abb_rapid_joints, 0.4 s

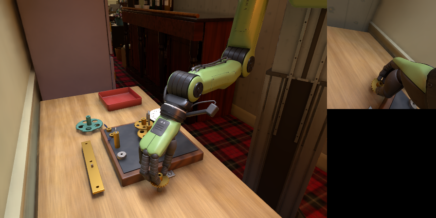R joints 9 -1 85 -56 -1, 549 -149 52, 3 0 -100, 100 1 3, 17, tips 15 31 124, 24 63 125, 6 62 126, -10 40 66. Torso joints 818. Base. Camera 848 125 430, -67 -59 -44, -66 75 1
MoveAbsJ [9.4,-0.6,85.3,-56.2,-0.9], vmax, fine, tool0;
g_MoveTo 16.6;
Set_thumb [15.4,30.9,124.4];
Set_index [23.6,62.9,125.5];
Set_middle [6.0,62.2,125.6];
Set_ring [-9.9,40.2,65.9];
Set_torso [817.6];
Set_base [0.0,0.0,0.0];

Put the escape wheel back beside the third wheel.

g_MoveTo 0.0;
Set_thumb [15.4,36.4,124.5];
Set_index [23.6,55.9,125.6];
Set_middle [6.0,54.2,125.7];
Set_ring [-9.9,40.5,65.4];
